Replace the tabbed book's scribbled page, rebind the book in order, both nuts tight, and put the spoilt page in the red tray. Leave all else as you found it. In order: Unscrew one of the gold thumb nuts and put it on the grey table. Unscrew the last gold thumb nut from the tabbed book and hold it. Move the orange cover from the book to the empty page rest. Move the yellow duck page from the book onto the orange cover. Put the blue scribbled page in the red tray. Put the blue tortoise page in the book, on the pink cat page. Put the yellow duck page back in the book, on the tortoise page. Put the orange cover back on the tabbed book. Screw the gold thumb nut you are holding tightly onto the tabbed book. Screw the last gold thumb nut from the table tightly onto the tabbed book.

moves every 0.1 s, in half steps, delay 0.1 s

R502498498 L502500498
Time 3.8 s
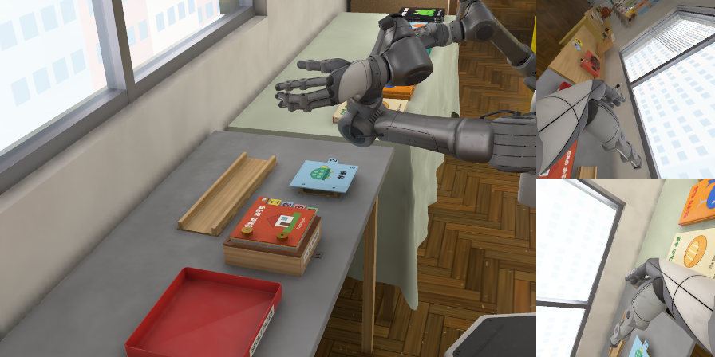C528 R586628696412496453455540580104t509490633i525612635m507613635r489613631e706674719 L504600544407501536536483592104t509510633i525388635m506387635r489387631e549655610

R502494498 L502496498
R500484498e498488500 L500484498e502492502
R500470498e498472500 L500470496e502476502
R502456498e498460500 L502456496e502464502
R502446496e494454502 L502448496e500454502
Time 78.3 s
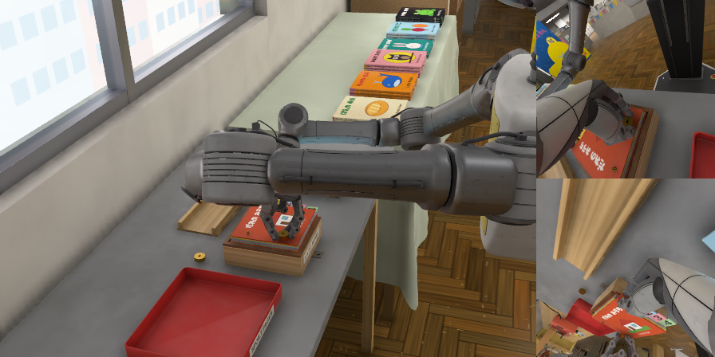C528 R485686575467504406502600504000t518546633i518558635m507549568r489547560e588669624 L495682531499600499417499445016t516466634i526433635m507433634r489453560e483598442

Rt502534482 L500498500504394500500t500498500i500501500m500501500
Rt502534481 L500496500502420500500t500501500i500499500m500499500
Rt502534481 L500496500502458500500i500499500
Rt502534481 L500498500502486500500i500499500m500499500
Rt502534481 Lt500500499i500499500m500498500
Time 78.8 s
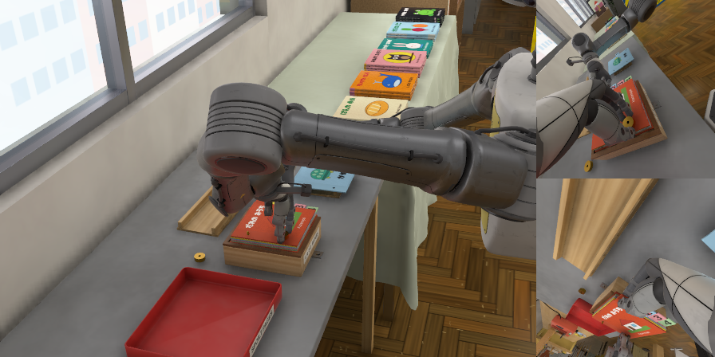C528 R485686575467504406502600504000t518546633i518558635m507549568r489547560e588668624 L495681531500600500482500402020t515468635i526432635m507433634r489453560e487581437

Rt502534481 Lt500503499i500496500m500495500
Rt502534481 L504498498500504500500t499506499i500493500m500494500r500502504
Rt502534482 L504498498500532500500t499505500i500495500r500501505
Rt502534482 L502498498500564500500m500497501r500501506
Rt502534481 L500498498500594500500i499499500r500501506
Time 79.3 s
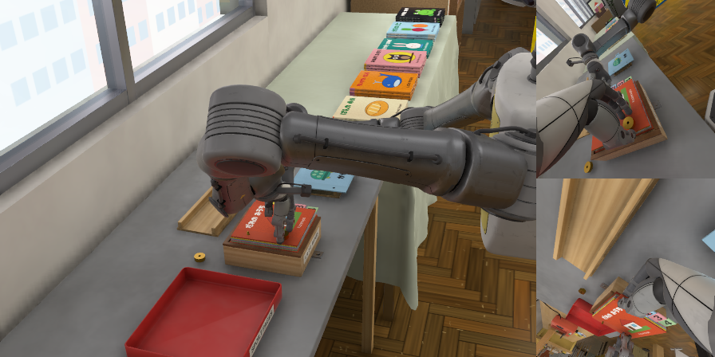C528 R485686575467504406502600504000t518546633i518558635m507549568r489547560e588668624 L496681531500600500475500403031t515473633i526426635m507426634r489454564e486584435

Rt502534481 L500498498500614500500e486576548
Rt502534481 L502496500500624498500r500502504
Rt502534481 L504496502500628498500
Rt502534481 L504494502498628500500
Rt502534481 L504498500498628502500
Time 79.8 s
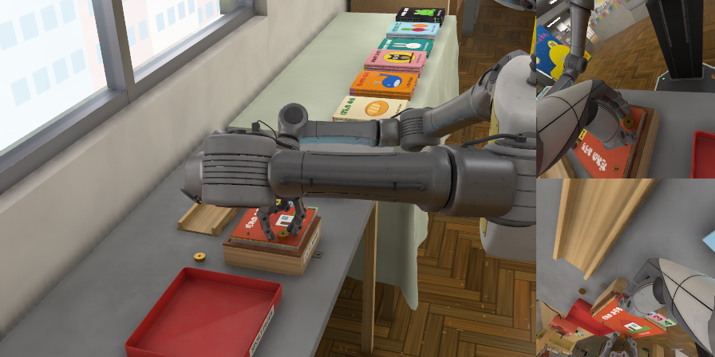C528 R484686575467504406502600504000t518546633i518558635m507549568r489547560e588669624 L495681531500600501406500466033t515474634i525425635m507425635r489457571e483600447

Rt502534481 L504498500498626502500
Rt502534481 L504498498498628502500
Rt502534481 L502498498498626502500e533474604
Rt502534481 L502498498496628502500
Rt503534481 L502496498496628502500
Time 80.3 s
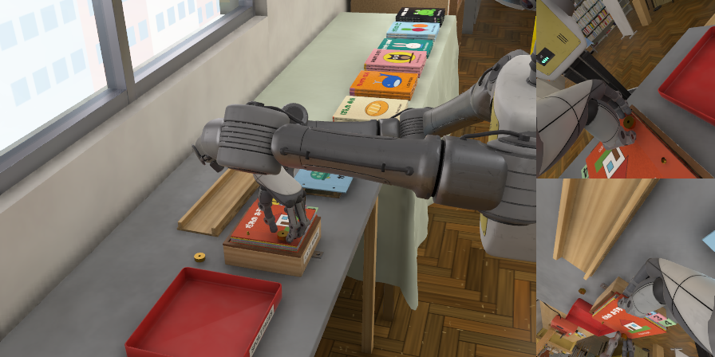C528 R485686575467504406502600504000t518546633i518558635m507549568r489547560e588669624 L495681531501600502428499569033t515474634i525425635m507425635r489457571e488599474

Rt502534481 L502498498498628502500
Rt502534481 L502498498500626504500
Rt502534481 L502498498500626504500
Rt502534481 L502496498498628502500
Rt502534481 L502496498498628502500e512442492
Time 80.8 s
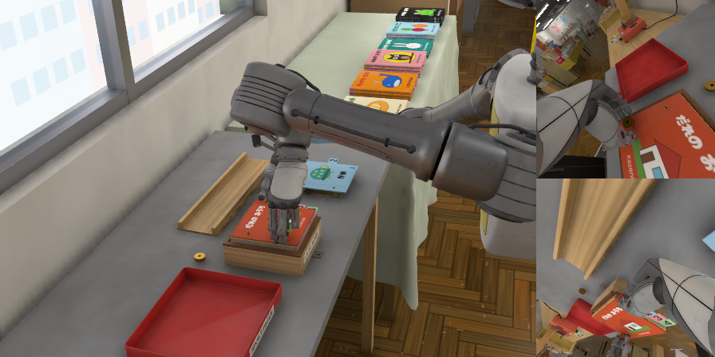C528 R485686575467504406502600504000t518546633i518558635m507549568r489547560e588669624 L495681531500600501531499595033t515474634i525425635m507425635r489457571e494588484

Rt502534481 L502496498500626502500
Rt503534481 L502496496500626502500
Rt503534481 L502498496500626500500
Rt502534481 L502498498500624500500e490460428
Rt502534481 L502500498502624500500
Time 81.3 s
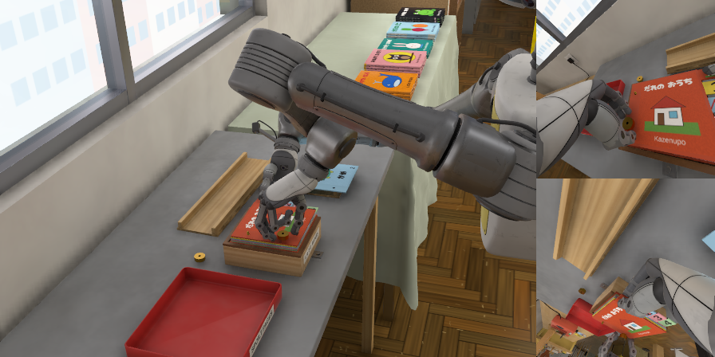C528 R485686575467504406502600504000t518546633i518558635m507549568r489547560e588669624 L495681531500600499599500513033t515474634i525425635m507425635r489457571e495574475

Rt502534481 L502500496502624500500m500502500
Rt503534481 L502500494502612500500t501496500i500504500m500505500e492478418
Rt503534481 L500500496502592500500t501493500i500508500m500505500
Rt502534482 L502500498502556498500t501491500i500504500m500505500
Rt502534482 L502498498502522498500t500497500i500504500m500505500
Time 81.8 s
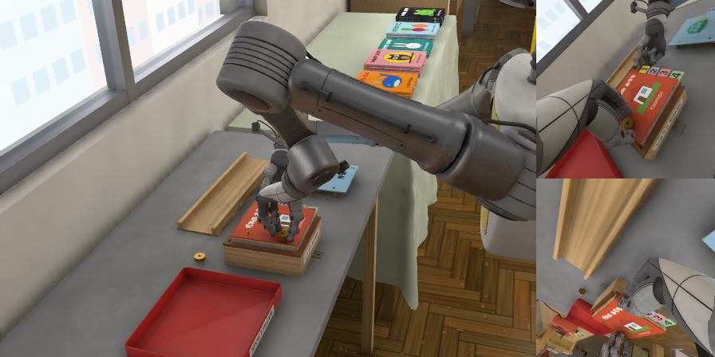C528 R485686575467504406502600504000t518546633i518558635m507549568r489547560e588669624 L495682531499600499564500423026t515471634i525429635m507429635r489457571e493567457

Rt503534481 Lt500499500i500500499m500501500
Rt503534481 Lt500495498i500503499m499502498r500500499
Rt503534481 L500500498500500500500t501488496i499505498m499505497r500500497
Rt503534481 Lt501485495i499506498m499506497
Rt503534481 L500498498500484500500t501486496i499505499r500500497
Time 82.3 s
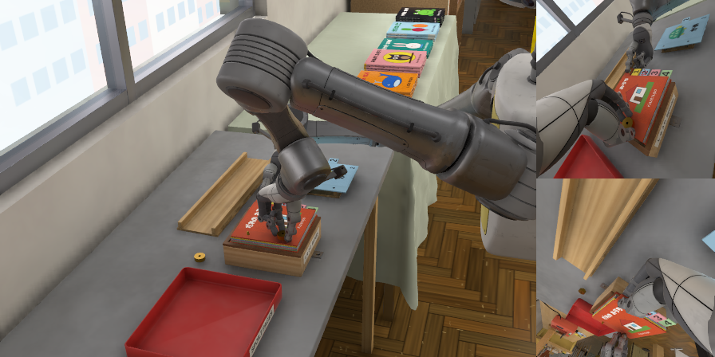C528 R485686575467504406502600504000t518546633i518558635m507549568r489547560e588669624 L496682531500600500556500417019t516468634i525433634m506433634r489457570e493566455

Rt503534481 L500498500500452500500t501486496i500505499m500506498r500500497
Rt503534481 L502498500500420500500t501486496r500500497e496526544
Rt502534482 L502498500500394500500t501485496i499506499r500500497
Rt503534481 L502498500500378500500t501485496r500499497e508532592
Rt503534481 L502498500500372502500t501485496m500506498r500499497
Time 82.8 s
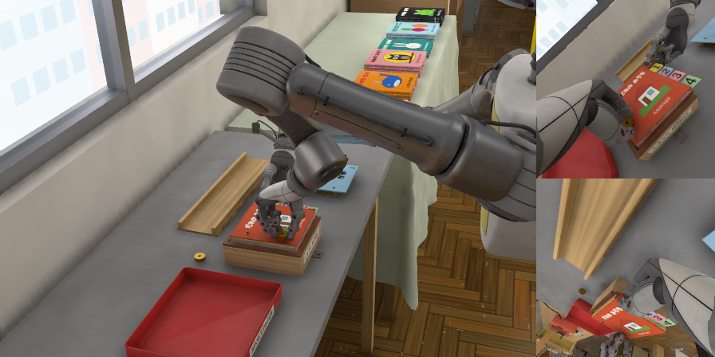C528 R485686575467504406502600504000t518546633i518558635m507549568r489547560e588669624 L495682531501600500588499453017t516467633i526435634m506434634r489457565e492570462

Rt503534481 L502498500498372502500t501485496r500499497
Rt503534481 L502500498498374500500t501485496r500499498
Rt503534481 L502500498500372500500t500486496e506552556
Rt503534481 L504498498500372500500t500486496i499506498r500498499
Rt503534481 L504498498500372500500t500486496
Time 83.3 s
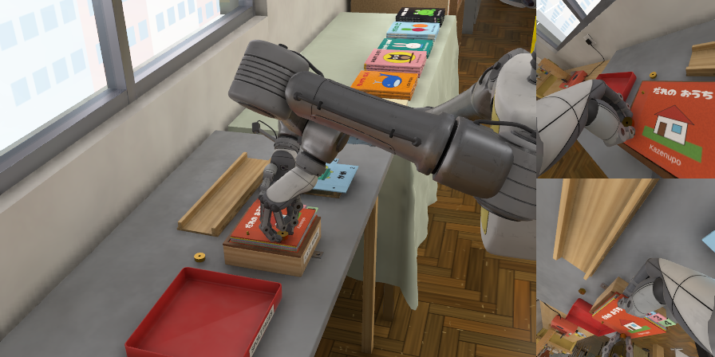C528 R485686575467504406502600504000t518546633i518558635m507549568r489547560e588669624 L495682531500600501573500568016t516466634i525434635m506433635r489455561e495583483

Rt503534481 L504500498500374500500t500486496
Rt503534481 L502500498500374500500t500487496m500507497
Rt503534481 L502498498500374498500t500487496
Rt502534482 L502498498500374498500t500487496i499507497
Rt502534482 L504500498502374498500t500487496e476544452
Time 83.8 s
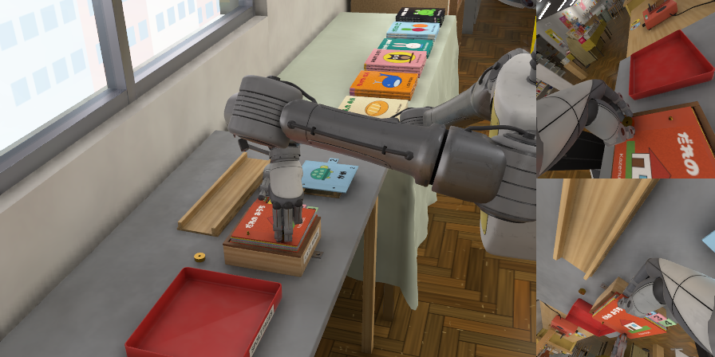C528 R485686575467504406502600504000t518546633i518558635m507549568r489547560e588669624 L495681531499600500482500598016t516466634i525434635m507433635r489453560e492595482

Rt503534481 L504500498502374500500t500487496
Rt503534481 L502498498502376500500t500487496
Rt503534481 L502498498502376500500t500487496
Rt502534482 L502498498502374500500t500487496
Rt502534482 L502498498502374498500t500487496
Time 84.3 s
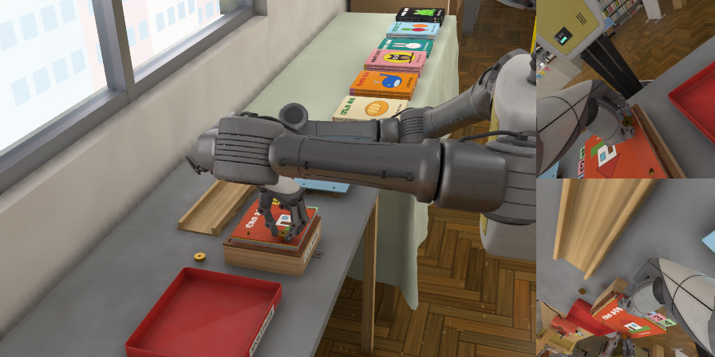C528 R485686575467504406502600504000t518546633i518558635m507549568r489547560e588669624 L495682531499600500404499527016t516466634i526434634m507434634r489453560e485603463

Rt503534481 L502498500502374498500t500487496
Rt503534481 L502498500502374500500t500487496e499476394
Rt502534481 L502498500502374500500t500486496
Rt502534482 L500498500504382500500t500492498i499504499m500503499
Rt502534482 L500498500504396500500t500499500i500501500m500501500
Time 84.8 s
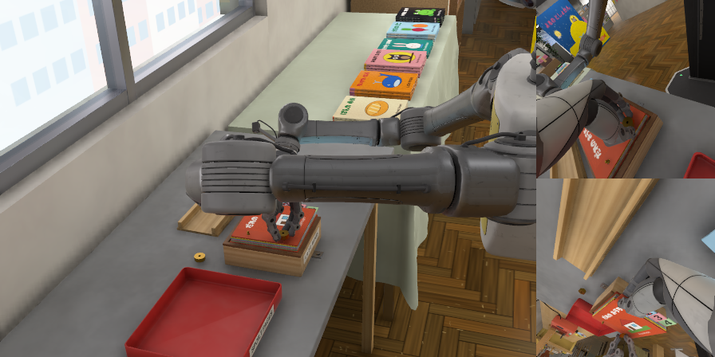C528 R485686575467504406502600504000t518546633i518558635m507549568r489547560e588669624 L496682531500600499442499418016t516467634i526434634m507434634r489453560e484594434

Rt503534481 L500496500504424500500t500501500i500499500m500499500
Rt503534481 L500496500502462500500i500499500
Rt503534481 L500498500i500498500m500499500
Rt503534481 Lt500500499m500498500
Rt503534481 Lt500503499i500495500m500495500
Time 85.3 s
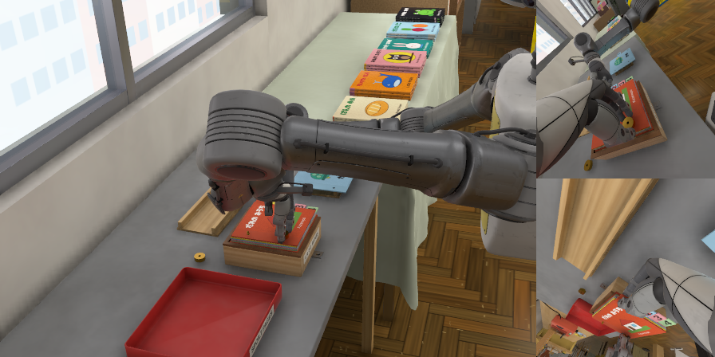C528 R485686575467504406502600504000t518546633i518558635m507549568r489547560e588669624 L495681531500600500483500402021t515469634i526432634m507433634r489453560e486583435

Rt503534481 Lt499505500m500494501r500502505
Rt503534482 Li500495501m500495501r500501506
Rt503534482 L502498498500510500500r500501506
Rt503534481 L502498498500538500500i500498501m500498500r500501506
Rt503534481 L502498498500572502500
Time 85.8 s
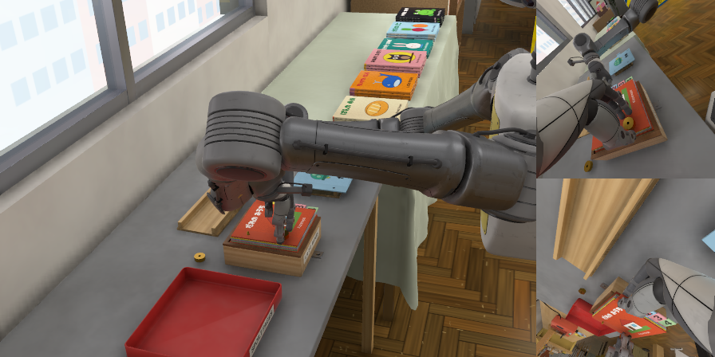C528 R485686575467504406502600504000t518546633i518558635m507549568r489547560e588669624 L496681531500600500477500403032t515474634i526426635m507426635r489455567e485587434

Rt503534481 L500500498500602500500r500501503
Rt503534481 L500498500500618500500r500501502
Rt503534481 L502496500500624500500e492546592
Rt503534481 L504496500500626500500t500499500
Rt503534481 L504496500498626500500
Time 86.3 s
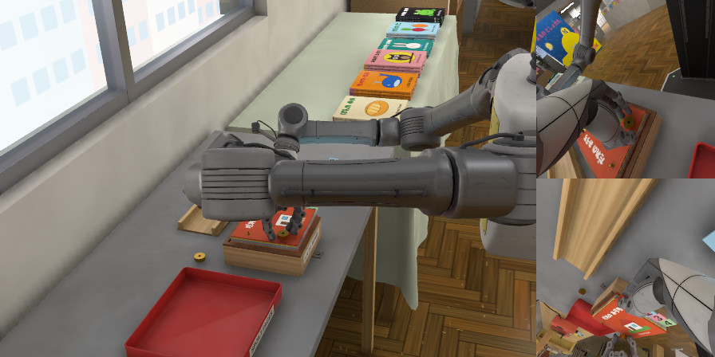C528 R484686575467505406502600504000t518546633i518558635m507549568r489547560e588668624 L495681531499600501412500452033t515474634i526426636m507425635r489457571e483602442

Rt503534481 L502498500498626500500
Rt503534481 L502498500498626502500
Rt503534481 L502498498496626504500
Rt503534481 L502498498496626504500
Rt503534481 L502498498498626504500e532460584
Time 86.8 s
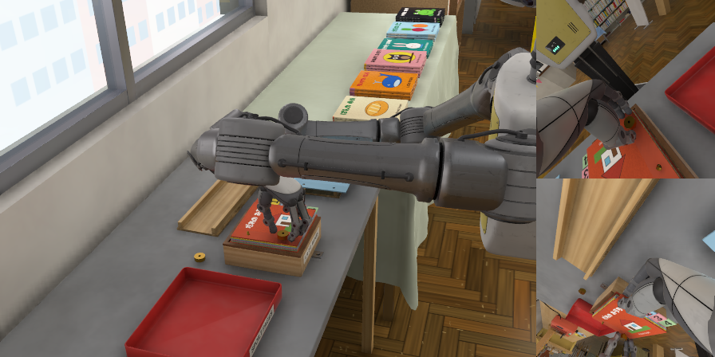C528 R485686575467504406502600504000t518546633i518558635m507549568r489547560e588668624 L496681531501600502418500557032t515473634i526426636m507425635r489457571e487603470

Rt503534481 L500498498498628502500
Rt503534481 L500496498498628504500
Rt503534481 L500496498498626504500
Rt503534481 L500498498500626504500
Rt503534481 L500498496500626502500
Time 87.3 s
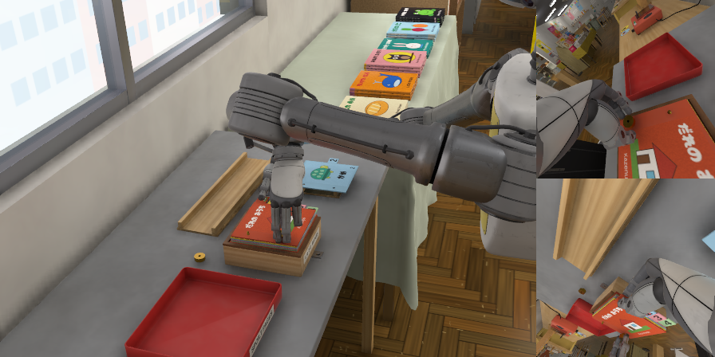C528 R485686575467504406502600504000t518546633i518558635m507549568r489547560e588669624 L496681531501600501516499599032t515473634i526426636m507425635r489457571e493591483

Rt503534481 L500498496500628502500
Rt503534481 L500496498500628502500
Rt503534481 L502496498500626502500e500446456
Rt503534481 L502496498500624502500
Rt503534481 L502498496500624500500
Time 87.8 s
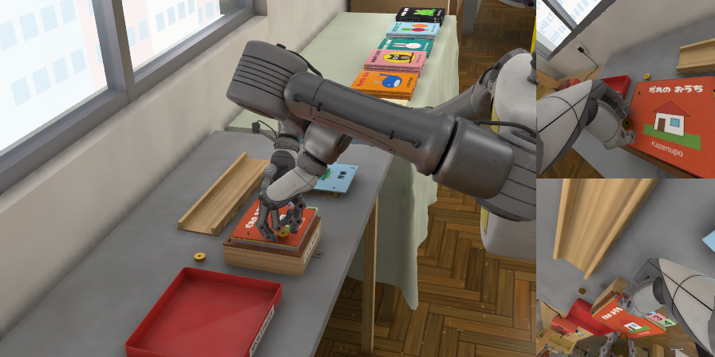C528 R485686575467504406502600504000t518546633i518558635m507549568r489547560e588669624 L495681531500600500598500518032t515473634i526426636m507425635r489457571e494575473

Rt503534481 L502500496502626500500e485470404
Rt503534481 L502502496502622500500t500498500i500503500m500502500
Rt503534481 L502500496502606500500t501496500i500506500m500505500
Rt503534481 L500498496502582500500
Rt503534481 L500498496502546498500t501496500i500506500m500505500
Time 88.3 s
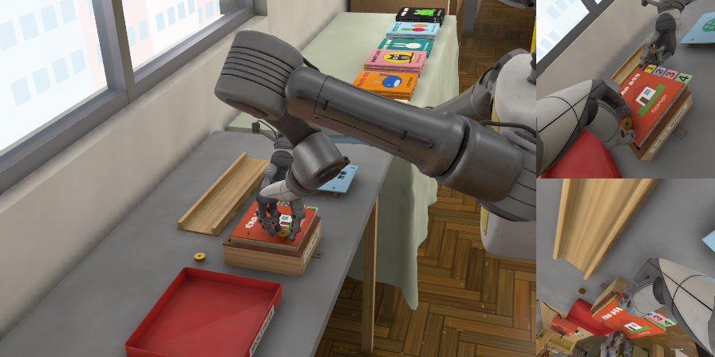C528 R485686575467504406502600504000t518546633i518558635m507549568r489547560e588669624 L496681531499600499572500430028t515472634i526428636m507427635r489457571e492570456

Rt503534481 Lt500501500m500505500
Rt503534481 Lt500498500i499502500m500501500
Rt503534481 Lt500493498i499503498m500502498r500499498
Rt503534481 Lt501485497i499507498m500505498r500500497
Rt503534481 Lt501484496i499507498m500506498r500500497
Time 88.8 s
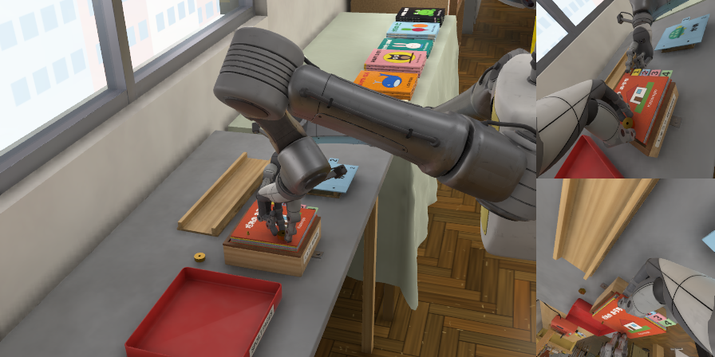C528 R485686575467504406502600504000t518546633i518558635m507549568r489547560e588669624 L496681531500600500556500417019t515469634i525434635m507433634r489456570e492568452

Rt503534481 Lt501485496i499507498r500500497
Rt503534481 L500500500t501484495i498508497m499505498r500500497
Rt503534481 Lt501484495r500500497
Rt503534481 Lt501484495r500500497
Rt503534481 Lt501484496i499507498r500499497
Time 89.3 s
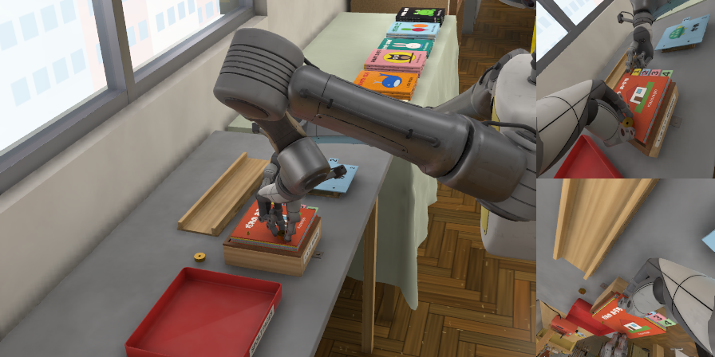C528 R485686575467504406502600504000t518546633i518558635m507549568r489547560e588669624 L496682531500600500556500417017t516468634i525435635m506435634r489456566e492568452

Rt503534481 Lt501484496r500499497
Rt503534481 L500498498500476500500t501484496r500499497e498508514
Rt503534481 L500500498500442500500t501484495
Rt503534481 L500500500500410500500t501484495r500499498e496530556
Rt503534481 L502500500500388502500t501484495r500498499
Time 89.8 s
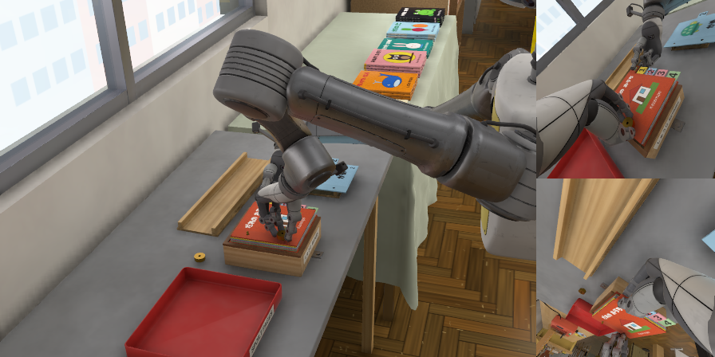C528 R485686575467504406502600504000t518546633i518558635m507549568r489547560e588669624 L495682531501600500575500434017t516468634i525435635m506435634r489455561e491571457

Rt503534481 L502500500500376502500t501484495e509534598
Rt503534481 L502500500498374502500t500484495
Rt503534481 L502500500498372500500t500485495
Rt503534481 L502500498500374500500t500485495
Rt503534481 L502500498500372500500t500485495
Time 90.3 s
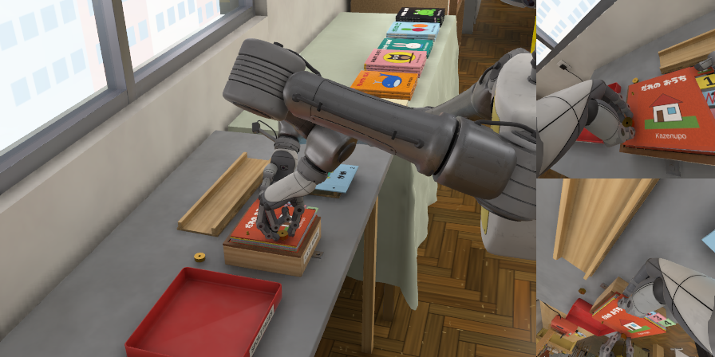C528 R485686575467504406502600504000t518546633i518558635m507549568r489547560e588669624 L495681531500600501593499536016t516467634i525435635m506434634r489453560e493581478

Rt503534481 L504500498498374500500t500485496i499508497e504558544
Rt503534481 L504500500498374500500t500485496
Rt503534481 L502500500500374500500t500486496
Rt503534481 L502500498500372500500t499486496i498509497m500506498
Rt503534481 L502500498500372500500t499487496
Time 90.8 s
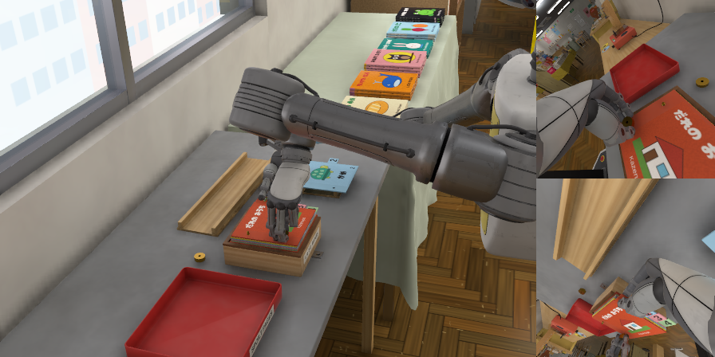C528 R485686575467504406502600504000t518546633i518558635m507549568r489547560e588669624 L495681531500600500520500598016t516466634i526434635m506434634r489453560e493592483

Rt503534481 L502500498502372500500t499487496
Rt503534482 L502500498502374500500t499487496
Rt503534481 L502500498502374498500t499487496e474538428
Rt503534481 L502500500502374498500t499487496
Rt503534481 L502500500502372500500t499487496
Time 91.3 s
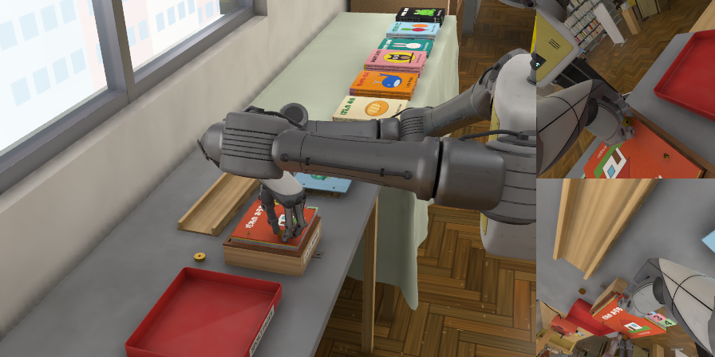C528 R485686575467504406502600504000t518546633i518558635m507549568r489547560e588668624 L495681531499600500415500552016t516466634i526434635m506434634r489453560e486605467

Rt503534482 L500500498502372500500t499487496
Rt503534481e494500500 L500500498504372498500t499487496e487502382
Rt503534481 L500500498504372498500t499487496
Rt503534481 L500500500502372500500t498487496
Rt503534481 L500500500502372500500t498487496
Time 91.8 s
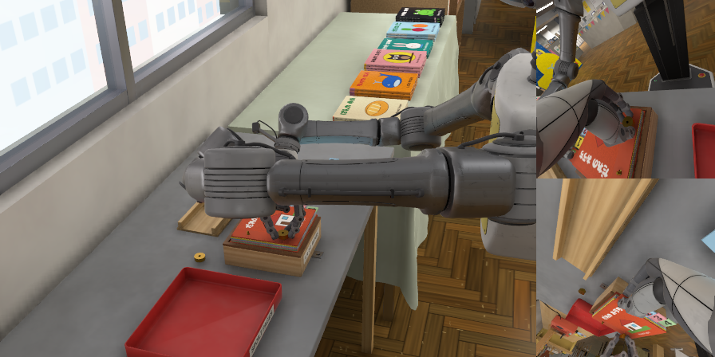C528 R485686575467504406502600504000t518546633i518558635m507549568r489547560e588668624 L495682531499600499410499456016t516466634i526434635m506434634r489453560e483604444

Rt503534482 L500498500504384500500t498487496
Rt503534482 L500498498504400500500t498486496
Rt503534481 L500494500504436500500t498486496
Rt503534481 L502488500502472500500t498486496
Rt503534481 Lt498485496
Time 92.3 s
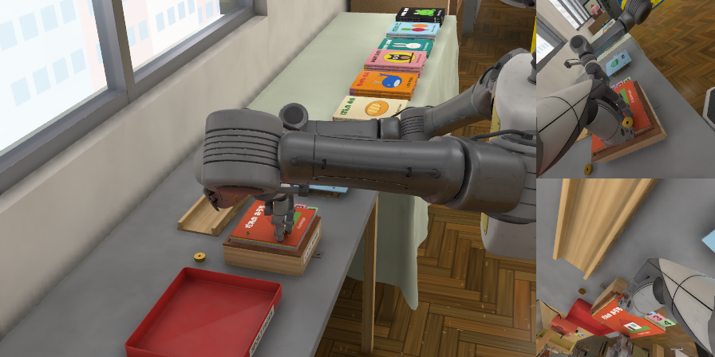C528 R485686575467504406502600504000t518546633i518558635m507549568r489547560e588668624 L495681531500600500480499402016t516467634i526435635m506435634r489453560e486586434

Rt503534481 Lt498485496
Rt503534481 Lt498485496
Rt503534481 Lt498485495
Rt503534481 Lt498485495
Rt503534481 Lt498485495
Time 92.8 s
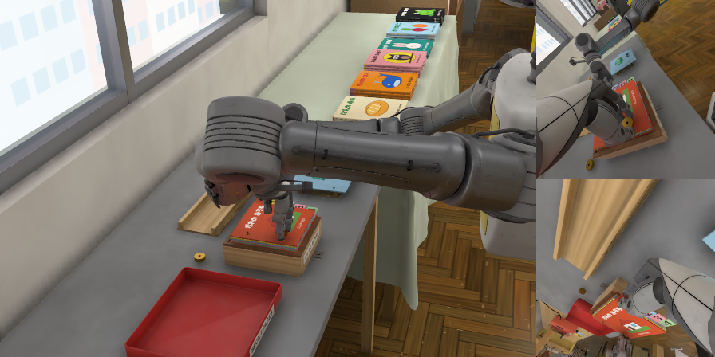C528 R485686575467504406502600504000t518546633i518558635m507549568r489547560e588668624 L495680531500600500483500401016t516467634i526435635m506435634r489453560e486584434

Rt503534481 L502494498t498486496
Rt503534481 L502486498t498486496
Rt503534481 L502476496t498486496
Rt503534481 L498462492502500500500t498486495m501505497
Rt503534481 L492452480504500500500t497486495
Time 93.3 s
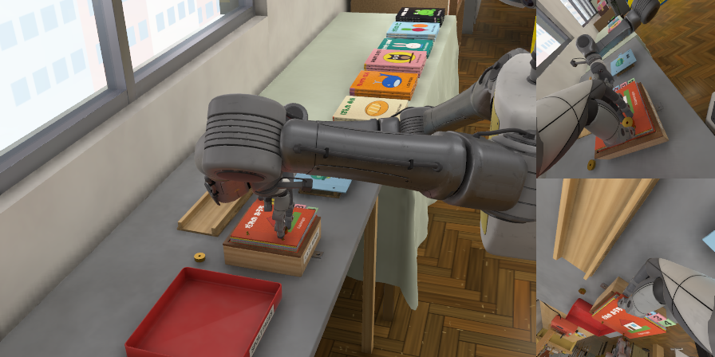C528 R485686575467504406502600504000t518546633i518558635m507549568r489547560e588668624 L495678531500600500483500401016t516467634i526435635m506435634r489453560e487582433

Rt503534481 L482448456506500498500t497486496
Rt503534481 L472452430508500496500t497486496m500505498
Rt503534481 L459460406510500496500t497486496
R502496496t503534481 L449466390512500494500t497485496
R502490498t503534481 L447468382514500494500t497485496
